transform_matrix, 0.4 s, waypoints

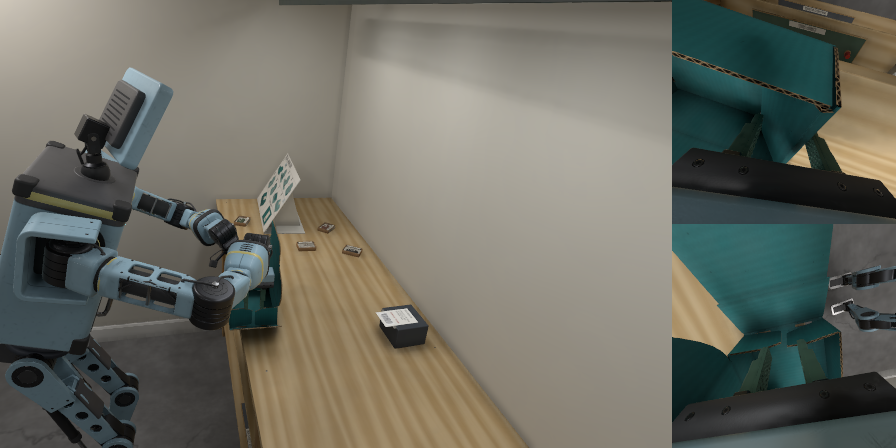R 491 -108 929, -1 0 -100, -100 7 1, 37. L 521 91 895, 50 -17 -85, 7 99 -15, 57. Base. Camera 284 -1270 1754, 33 85 -41, 94 -32 10
right matrix: -0.070 -0.998 -0.006 0.491 -0.998 0.070 -0.003 -0.108 0.003 0.006 -1.000 0.929; gripper: 0.037
left matrix: -0.865 0.070 0.498 0.521 -0.015 0.986 -0.166 0.091 -0.502 -0.151 -0.851 0.895; gripper: 0.057
base: 0.000 0.000 0.000

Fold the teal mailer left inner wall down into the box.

right matrix: -0.070 -0.997 -0.017 0.491 -0.998 0.070 0.000 -0.108 0.001 0.017 -1.000 0.917; gripper: 0.035
left matrix: -0.846 0.070 0.528 0.536 0.057 0.998 -0.041 0.089 -0.529 -0.005 -0.848 0.879; gripper: 0.042
